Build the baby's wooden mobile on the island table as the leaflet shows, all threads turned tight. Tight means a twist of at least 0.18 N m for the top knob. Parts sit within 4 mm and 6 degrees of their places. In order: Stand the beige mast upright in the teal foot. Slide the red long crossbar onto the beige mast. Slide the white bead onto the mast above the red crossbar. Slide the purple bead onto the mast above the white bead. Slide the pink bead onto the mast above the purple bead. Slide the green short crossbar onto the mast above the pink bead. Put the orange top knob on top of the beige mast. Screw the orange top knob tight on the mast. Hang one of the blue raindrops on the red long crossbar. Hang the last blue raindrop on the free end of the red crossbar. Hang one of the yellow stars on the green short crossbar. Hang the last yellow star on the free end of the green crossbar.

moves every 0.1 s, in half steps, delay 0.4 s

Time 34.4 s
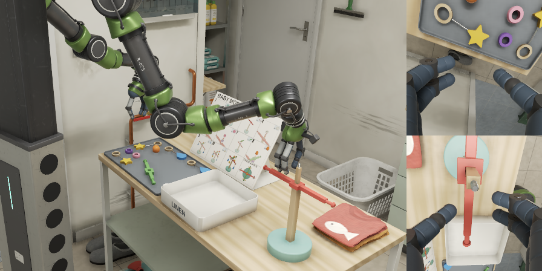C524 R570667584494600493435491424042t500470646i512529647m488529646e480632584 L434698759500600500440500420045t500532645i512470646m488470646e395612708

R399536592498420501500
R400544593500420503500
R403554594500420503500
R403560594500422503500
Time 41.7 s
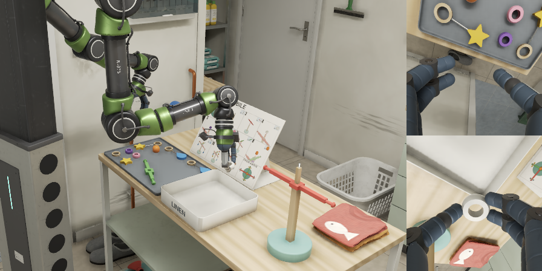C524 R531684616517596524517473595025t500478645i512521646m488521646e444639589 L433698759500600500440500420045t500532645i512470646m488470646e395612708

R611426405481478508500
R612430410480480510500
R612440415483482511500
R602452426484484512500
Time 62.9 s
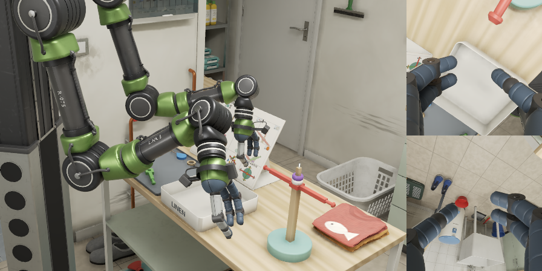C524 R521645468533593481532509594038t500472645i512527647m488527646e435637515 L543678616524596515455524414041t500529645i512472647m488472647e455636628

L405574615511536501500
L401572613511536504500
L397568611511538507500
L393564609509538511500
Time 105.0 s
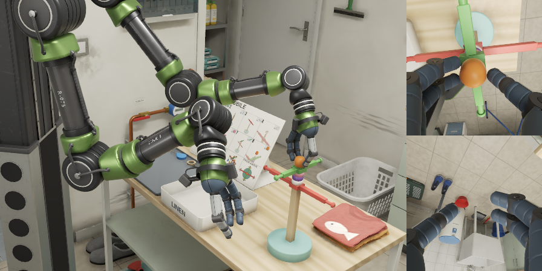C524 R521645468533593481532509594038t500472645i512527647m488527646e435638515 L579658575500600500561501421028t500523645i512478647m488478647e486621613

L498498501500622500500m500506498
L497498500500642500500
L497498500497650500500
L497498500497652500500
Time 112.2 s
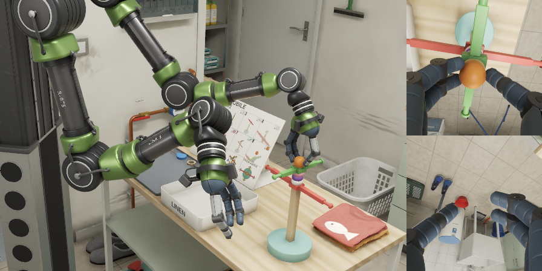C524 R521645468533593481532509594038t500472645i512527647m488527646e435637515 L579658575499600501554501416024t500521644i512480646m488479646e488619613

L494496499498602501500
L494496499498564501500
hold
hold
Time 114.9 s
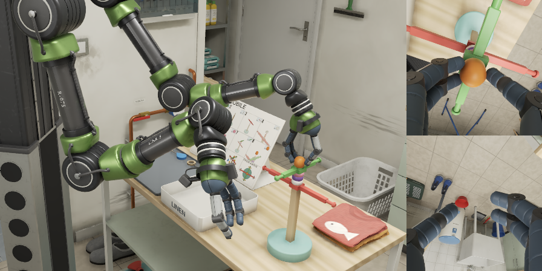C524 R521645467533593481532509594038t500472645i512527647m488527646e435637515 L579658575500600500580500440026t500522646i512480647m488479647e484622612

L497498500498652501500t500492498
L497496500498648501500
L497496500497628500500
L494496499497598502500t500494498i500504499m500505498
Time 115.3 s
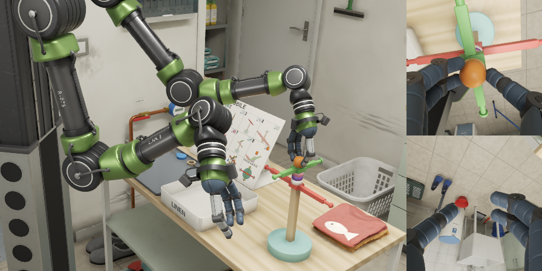C524 R521645468533593480532509594038t500472645i512527647m488527646e435637515 L578658575500600501523501403024t500521645i512481646m488479647e490618614

L496496501498536501500t500498500i500501500m500502500
L496496501500474500500t500501500i500499500m500499500
L498498501500414500500t500502500i500498500m500498500
L498498504500378500500t500503500i500497500m500497500
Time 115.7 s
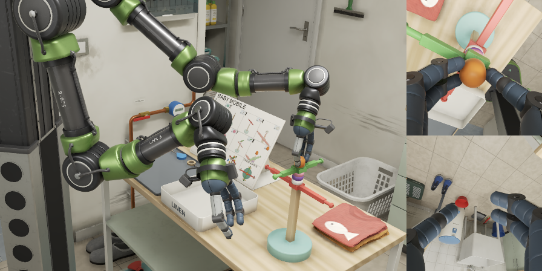C524 R521645467533593480532509594038t500472645i512527647m488527646e435638515 L578658575500600500444501417024t500521645i512481646m488479647e503605612

L498498504500358500500
L497498502499350498500
L497498500499350498500
L497498500499354498500t500496500i500504500m500505500
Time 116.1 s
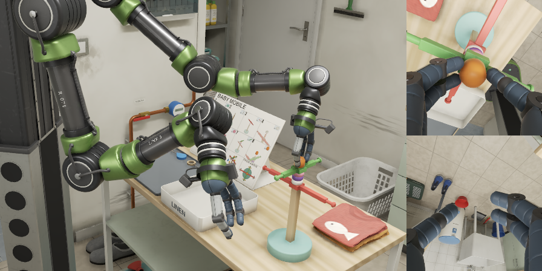C524 R521645467533593481532509594038t500472645i512527647m488527646e435638515 L578658575500600501458500409028t500523645i512479646m488477647e503605612

L500498500499372498500t500495500i500505500
L500498500499402498500t500495500m500506500
L498498501499464498500t500498499i500501499m500502499
L497500500499526498500t500495498i500502499m500504498
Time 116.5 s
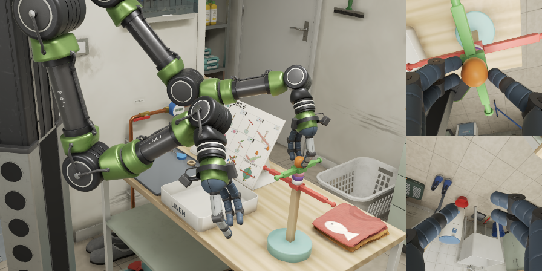C524 R521645468533593480532509594038t500472645i512527647m488527646e435638515 L578658575499600501543501410031t500525645i512477647m488476647e491617614

L496500501502586499500t500492497i500505498m500507497
L497498500500622500500
L497498500500642500500i500506498m500507498
L497498500498650501500t500492498
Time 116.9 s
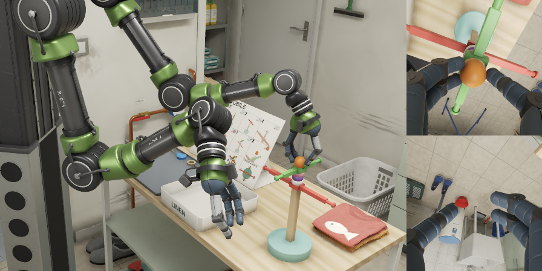C524 R521645467533593481532509594038t500472645i512527647m488527646e435637515 L579658575500600500580500440026t500522646i512480646m488478647e485622612

L497498500497652500500
L497498500497648500500i500505499
L496496498498628501500
L494496499498598501500t500494498i500504499m500505499
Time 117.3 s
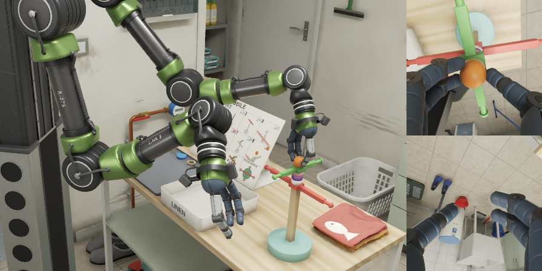C524 R521645468533593480532509594038t500472645i512527647m488527646e435637515 L578658575500600501512501401024t500521645i512481646m488479646e493615614

L496496501498536501500t500498500i500501500m500502500
L497498502500474500500t500501500i500499500m500499500
L498498504500414500500t500502500i500498500m500498500
L498498504500378500500t500503500i500497500m500497500
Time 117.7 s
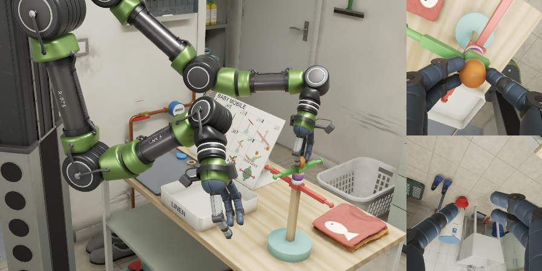C524 R521645468533593480532509594038t500472645i512527647m488527646e435638515 L578658575500600500444500417024t500521645i512481646m488479646e503605612

L497498502500358500500
L498498501499350498500i500498500m500499500
L497498500499350498500
L500498500499352498500t500496500i500504500m500505500
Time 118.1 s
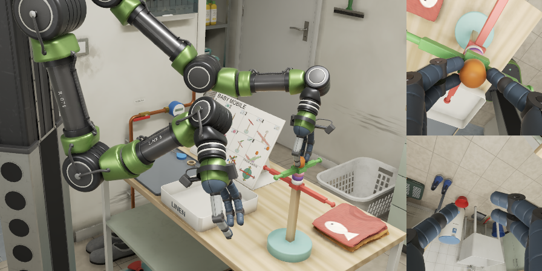C524 R521645467533593481532509594038t500472645i512527647m488527646e435638515 L578658575500600501458501409028t500523645i512479646m488477647e503605612

L498498501499372498500t500495500
L499498498499402498500i500504500m500505500
L497498500499464498500t500498499i500501499m500502499
L497498500499526498500t500495498i500502499m500505498
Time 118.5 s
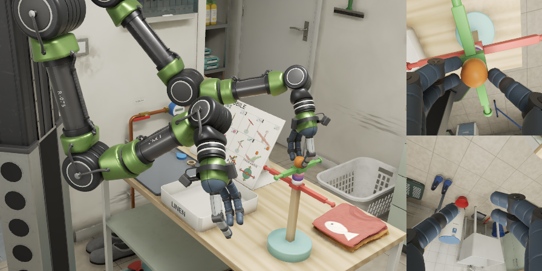C524 R521645468533593480532509594038t500472645i512527647m488527647e435638515 L579658575499600501543501410031t500525645i512477646m488476647e491617614

L497498502502586499500t500492497i500505498m500507497
L498498501500622500500
L497498500500642500500t500492498i500506499m500507498
L497498500498650501500
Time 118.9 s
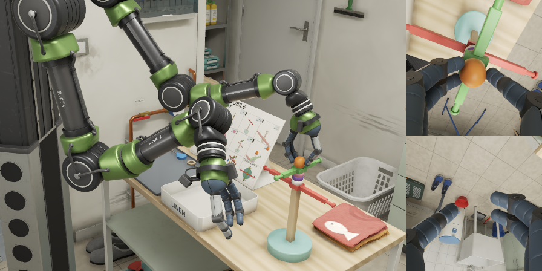C524 R521645467533593481532509594038t500472645i512527647m488527646e435637515 L579658575500600500580500440026t500522645i512480646m488478647e484622612

L496496498498652501500
L497496500498648501500
L494496499498628501500
L494496499498602501500
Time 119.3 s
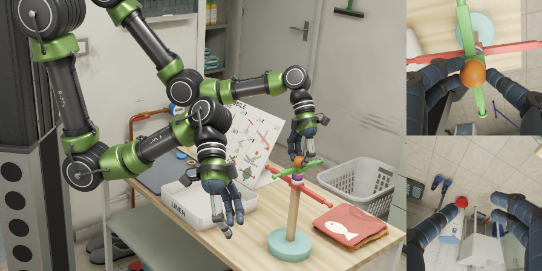C524 R521645468533593480532509594038t500472645i512527647m488527646e435637515 L578658575500600501513501401024t500521645i512481646m488479646e493615614

L494496499498564501500
L496496501498532501500
hold
hold
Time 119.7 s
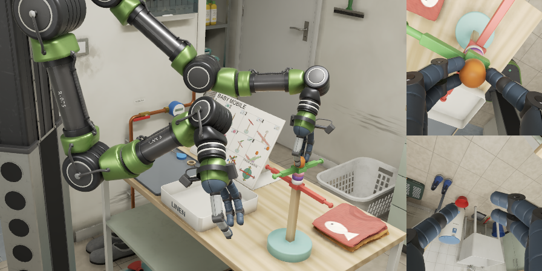C524 R521645467533593481532509594038t500472645i512527647m488527646e435638515 L578658575500600500439501421024t500521645i512481646m488479646e505602611

hold
L498498501502478499500t500494498i500504499m500505499
L500500503502452499500t500498500i500501500m500502500
L500500503502420499500t500501500i500499500m500499500
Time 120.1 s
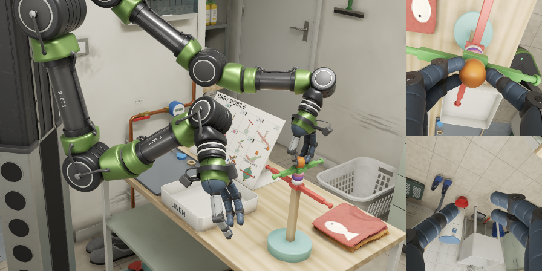C524 R521645467533593481532509594038t500472645i512527647m488527646e435638515 L578658575500600500428500430024t500521645i512481646m488479646e507599610

L498500504500398500500t500502500i500498500m500498500
L497500502499386498500t500503500i500496500m500497500
L498498501499380498500t500503500
L498498501499380498500m500499500
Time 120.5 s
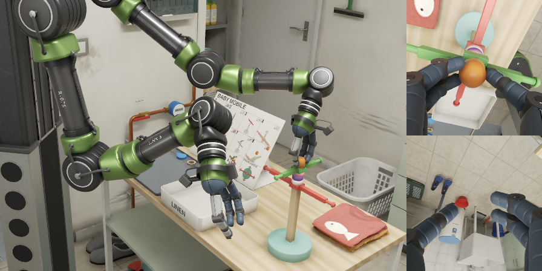C524 R521645467532593481532509594038t500472645i512527647m488527646e435638515 L579658575500600501440501420025t500521645i512480647m488478647e505601610

L498498501499378498500
L497498500499380498500i500499500
L497498500499382498500t500496500i500504500m500505500
L497498500499398498500t500495500i500505500m500506500
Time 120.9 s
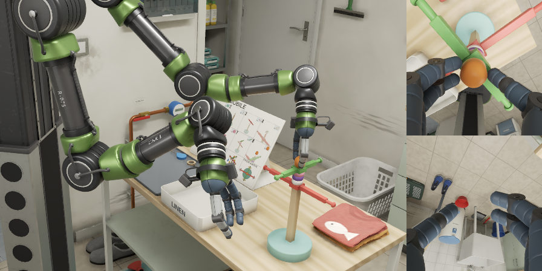C524 R521645468533593481532509594038t500472645i512527647m488527646e435638515 L579658575500600501503501400032t500525646i512477647m488475647e496612613

L498498501499422498500t500495500i500505500m500506500
L498498501500476500500t500498499i500501499m500502499
L498498501500532500500t500495498i500503499m500504498
L496500501500588500500t500492497i500505498m500507497
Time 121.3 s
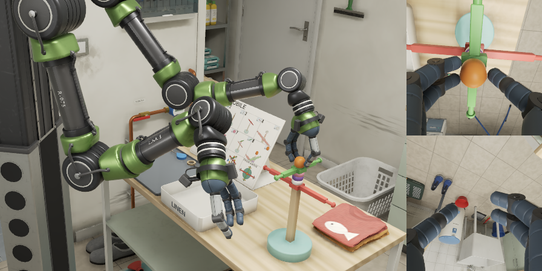C524 R521645468533593481532509594038t500472645i512527647m488527646e435638515 L579658575500600500572501431027t500523646i512479647m488478647e485621613

L497498500500622500500
L497498500500642500500t500492497i500506498m500507498
L497498500498650501500t500492498
L497498500498652501500
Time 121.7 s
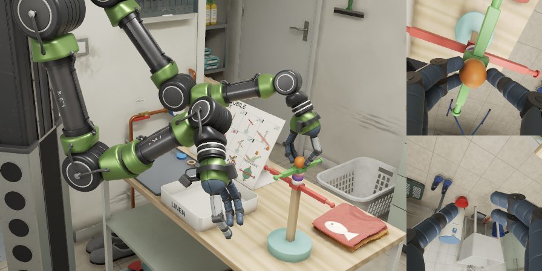C524 R521645467533593481532509594038t500472645i512527647m488527646e435637515 L579658575499600501574501433025t500522645i512480646m488479647e485621612

L497496500498648501500
L496496501497628500500
L494496499498598501500t500494499i500504499m500505499
L496498501498536501500t500498500i500501500m500502500
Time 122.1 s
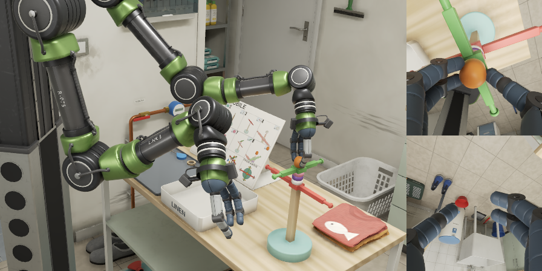C524 R521645468533593480532509594038t500472645i512527647m488527646e435637515 L579659575500600502491502400024t500521645i512480646m488479646e497612613

L497498500500474500500t500501500i500499500m500499500
L497498502500414500500t500502500i500498500m500498500
L498498504500378500500t500503500i500497500m500497500
L498498504500358500500
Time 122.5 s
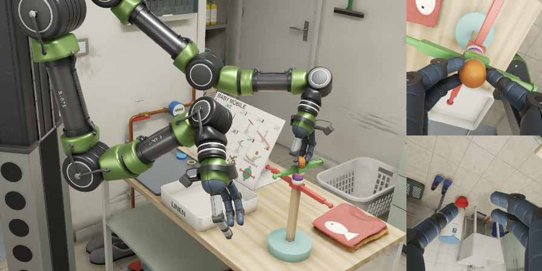C524 R521645467533593481532509594038t500472645i512527647m488527646e435638515 L578658575500600500436501423025t500521645i512480646m488479647e504603611

L498498501499350498500
L497498500499350498500i500499500
L497498500499352498500t500496500i500504500m500505500
L498498501499372498500t500495500m500506500
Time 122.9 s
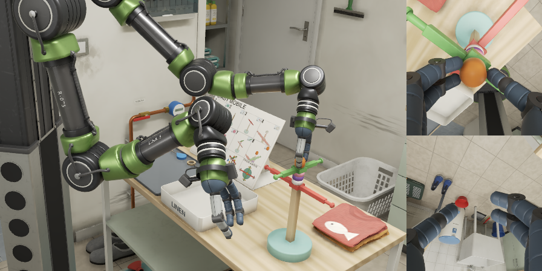C524 R521645468533593481532509594038t500472645i512527647m488527646e435638515 L579658575500600501479501402030t500524645i512478646m488477647e500608613

L500498500499402498500t500495500i500505500
L500498500499464498500t500497499i500501500m500502499
L497498500499526498500t500494498i500503499m500505498
L496500501502586499500t500492497i500505498m500507497
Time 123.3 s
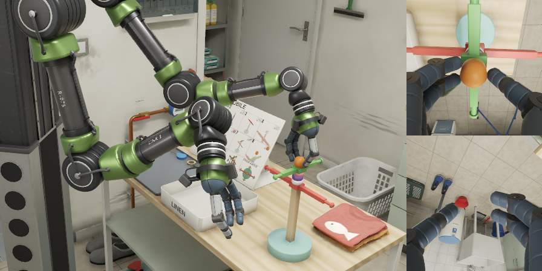C524 R521645468533593481532509594038t500472645i512527647m488527646e435638515 L579658575499600501568501427027t500522646i512479646m488478647e486621613

L496498501500622500500
L497498500500642500500t500491497i500506498m500508498
L497498500498650501500
L497498500497652500500
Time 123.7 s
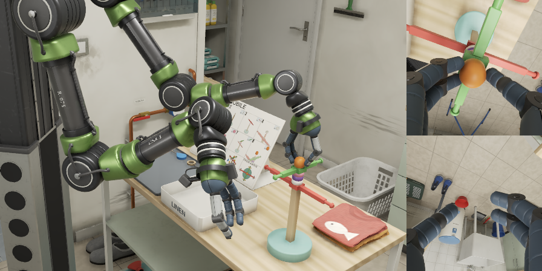C524 R521645467533593481532509594038t500472645i512527647m488527646e435637515 L579659575500600501569501428025t500521645i512480646m488479647e486621613

L497498500497648500500
L497496500498628501500
L494496499498598501500t500494498i500505499m500506498
L494496499498538501500t500498500i500502500m500502500
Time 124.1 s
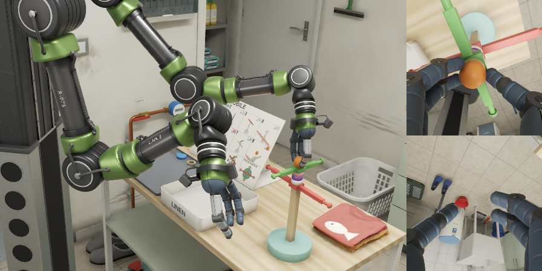C524 R521645468533593480532509594038t500472645i512527647m488527646e435637515 L578659575500600502491502400024t500521645i512481646m488479647e496612613

L496498501500474500500t500501500i500499500m500499500
L500498503500414500500t500502500i500498500m500498500
L498498504500376500500t500503500i500496500m500497500
L498498504499358498500m500497500
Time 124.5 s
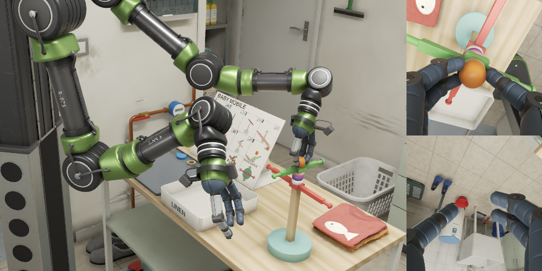C524 R521645467533593481532509594038t500472645i512527647m488527646e435638515 L578659575500600500436501423024t500521645i512480646m488479647e505602611

L498498501499352498500
L498498501499350498500
L499498498499352498500t500496500i500504500m500506499
L497498500499372498500t500495500i500505500
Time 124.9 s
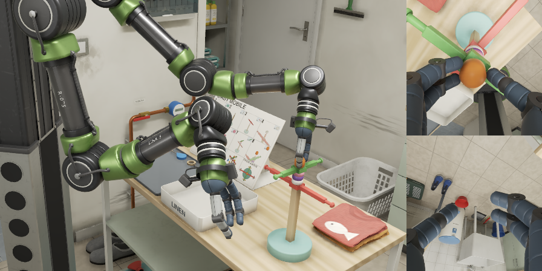C524 R521645468533593481532509594038t500472645i512527647m488527646e435638515 L579659575500600501479501402030t500524645i512478647m488476647e500608613

L499498498499402498500t500495500i500505500m500506500
L498498501499464498500t500499500i500501500m500501500
L497498500499526498500t500496498i500502499m500503499
L497500502500586500500t500492497i500505498m500506498
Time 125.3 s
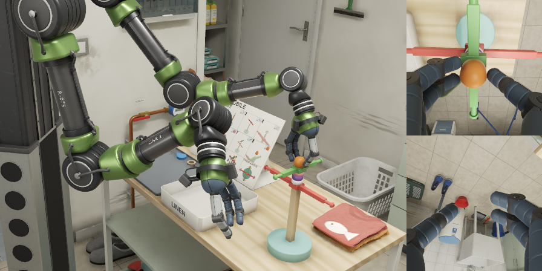C524 R521645468533593481532509594038t500472645i512527647m488527646e435638515 L579659575499600501568501427027t500522646i512479647m488478647e486621613

L497500502500622500500m500506498
L497498500500642500500t500491497i500507498m500507498
L497498500498650501500
L496498498498652501500
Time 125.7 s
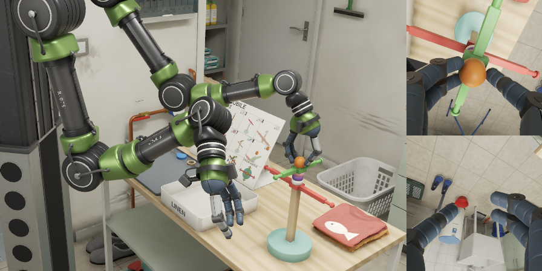C524 R521645467533593481532509594038t500472645i512527647m488527646e435637515 L579659575500600501569501427025t500521645i512480646m488479647e486621613

L497498500498648501500t500492498
L494496499498630501500
L494496499497604502500
L494496499498564501500
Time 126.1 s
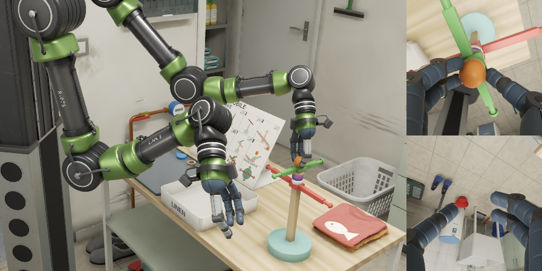C524 R521645468533593480532509594038t500472645i512527647m488527646e435637515 L579659575500600502502502400024t500521645i512480646m488479646e493615614

hold
hold
hold
hold
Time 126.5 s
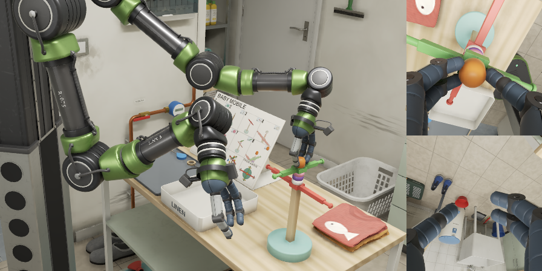C524 R521645467533593481532509594038t500472645i512527647m488527646e435638515 L578659575500600500432500427024t500521645i512480646m488479646e506600610

L498498501500474500500t500494498i500505499m500505499
L498498501498442501500t500498500i500502500m500502500
L500498503500402500500t500501500i500499500m500499500
L498498504499374498500t500502500i500498500m500498500
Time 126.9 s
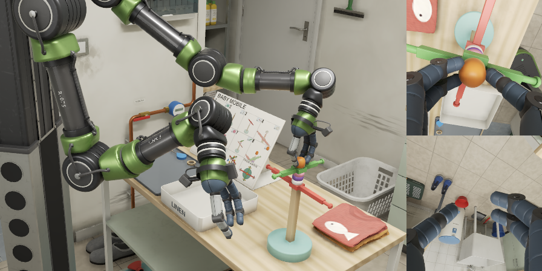C524 R521645468533593481532509594038t500472645i512527647m488527646e435638515 L578659575500600500429500429024t500521645i512480646m488479646e507600610

L497498502499358498500t500503500i500496500m500497500
L497498502499352498500
L497498500497350500500t500502500
L498500501499354498500t500496500i500505500m500505500
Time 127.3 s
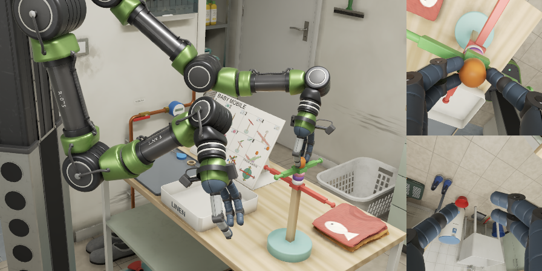C524 R521645467532593481532509594038t500472645i512527647m488527646e435638515 L579659575500600501459501409027t500522646i512479647m488478647e503605612

L498498501499372498500t500495500m500506500
L497498500499402498500t500495500
L497498500499464498500t500498499i500501499m500502499
L497500500499526498500t500495498i500502499m500505498
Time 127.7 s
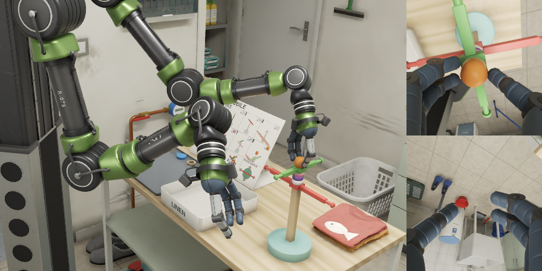C524 R521645468533593480532509594038t500472645i512527647m488527646e435638515 L579659575499600501553501415031t500524646i512477647m488476647e488619614

L498500501500586500500t500492497i500505498m500507497
L498498501500622500500
L497498500500644500500t500491497i500506498m500507498
L497498500500650500500
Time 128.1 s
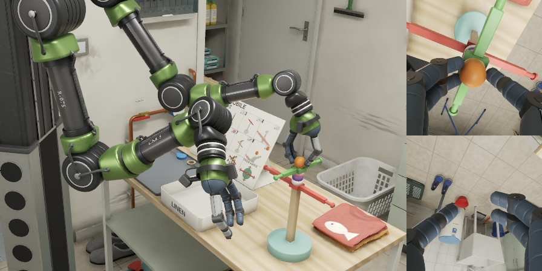C524 R521645467533593481532509594038t500472645i512527647m488527646e435637515 L579659575500600500578500437026t500522645i512480646m488479647e484622613

L496498498498652501500
L494496499498648501500t500492498
L494496499497628502500
L494496499497598502500t500494498i500504499m500506498
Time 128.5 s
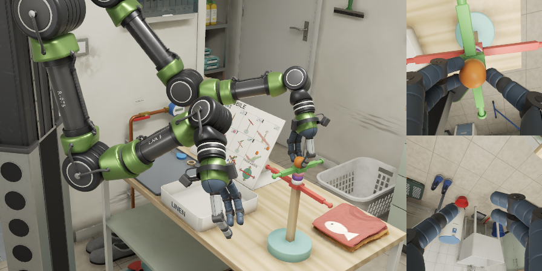C524 R521645468533593480532509594038t500472645i512527647m488527646e435637515 L579659575500600501512501401024t500521645i512480646m488479647e493615614

L497496500498536501500t500498500i500502500m500502500
L498496501500474500500t500501500i500499500m500499500
L498498504500414500500t500502500i500498500m500498500
L498498504500378500500t500503500i500497500m500497500
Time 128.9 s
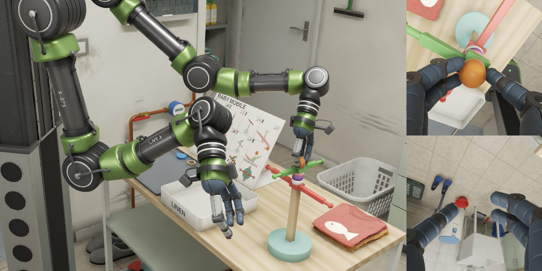C524 R521645467533593481532509594038t500472645i512527647m488527646e435638515 L578659575500600500445500417024t500521645i512480646m488479647e503605612

L497498502499358498500i500497500
L498498501499352498500
L497498500499350498500
L498498501499352498500t500496500i500504500m500505500
